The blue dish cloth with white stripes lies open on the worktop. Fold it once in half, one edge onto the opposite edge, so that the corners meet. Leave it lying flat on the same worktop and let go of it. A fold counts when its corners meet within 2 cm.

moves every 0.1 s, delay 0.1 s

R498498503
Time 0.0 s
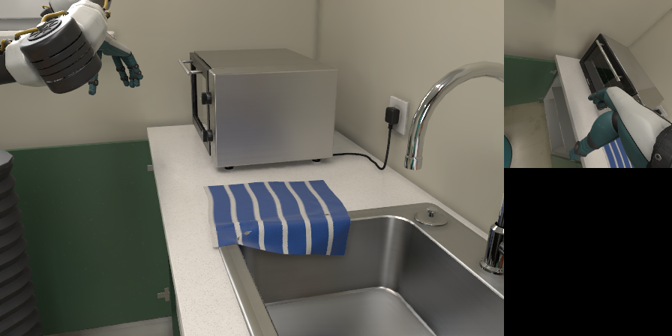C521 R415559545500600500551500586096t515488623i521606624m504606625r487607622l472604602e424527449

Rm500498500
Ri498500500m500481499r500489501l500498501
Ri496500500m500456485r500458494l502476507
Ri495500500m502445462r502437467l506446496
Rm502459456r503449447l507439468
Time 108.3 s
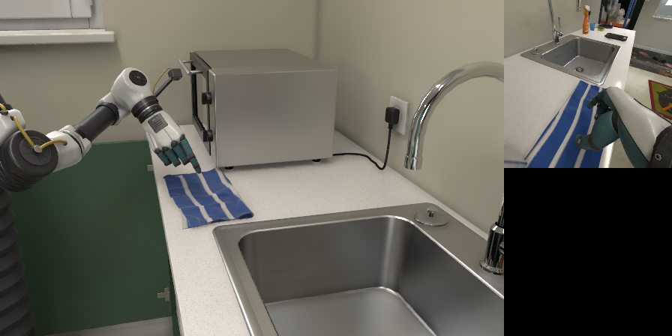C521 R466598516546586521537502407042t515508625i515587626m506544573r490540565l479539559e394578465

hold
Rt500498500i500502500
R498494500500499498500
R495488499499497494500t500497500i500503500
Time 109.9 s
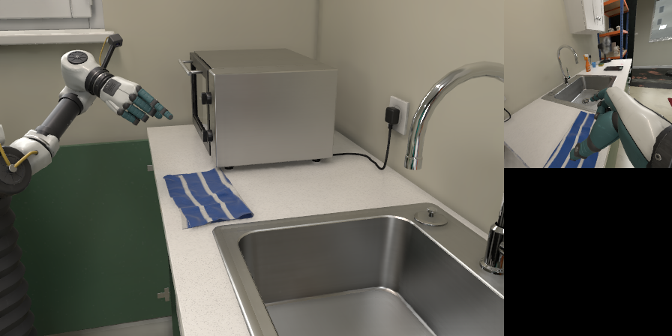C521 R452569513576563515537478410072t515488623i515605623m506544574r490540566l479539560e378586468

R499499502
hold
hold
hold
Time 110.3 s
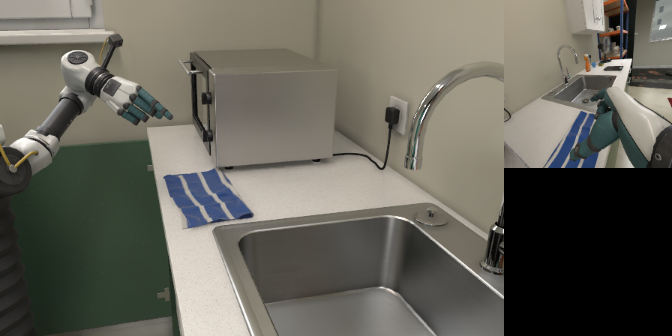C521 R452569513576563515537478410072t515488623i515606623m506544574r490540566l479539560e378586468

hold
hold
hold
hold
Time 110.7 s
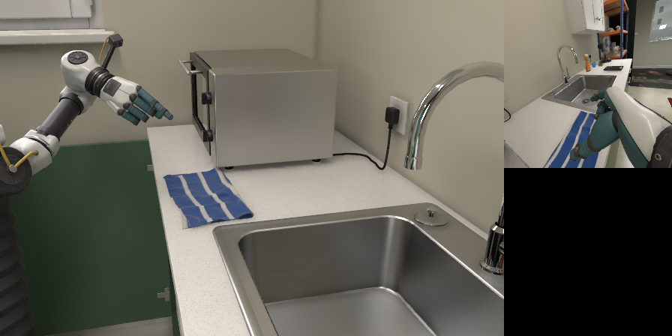C521 R452569513576563515537478410072t515488623i515606623m506544574r490540566l479539560e378586468

hold
hold
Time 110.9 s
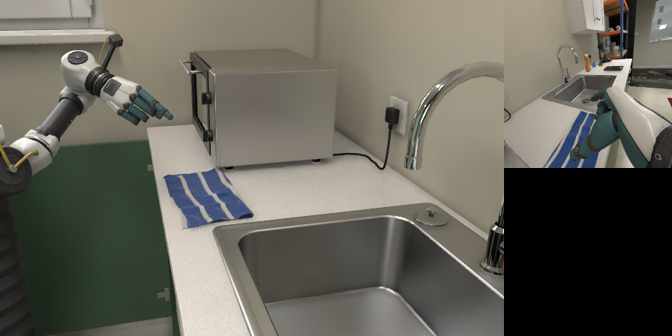C521 R452569513576563515537478410072t515488623i515606623m506544574r490540566l479539560e378586468

hold
hold
hold
hold
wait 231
done
